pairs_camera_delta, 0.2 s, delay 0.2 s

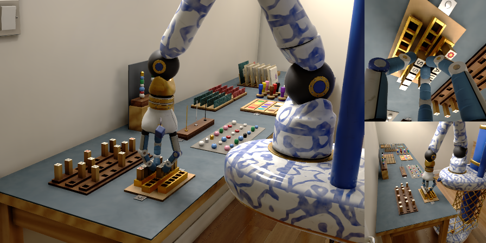R -63 107 1147, -8 95 29, -89 -20 41, 14, tips 0 -25 147, 8 5 146, -9 5 147. Base. Camera 482, 4 -96 -28

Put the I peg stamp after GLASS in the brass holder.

grip=+3 thumb thumb_x=+0 thumb_y=-4 thumb_z=+0 index index_x=+0 index_y=+0 index_z=+0 middle middle_x=+0 middle_y=+0 middle_z=+0 | base forward=+0 left=+0 turn_left=+0.0
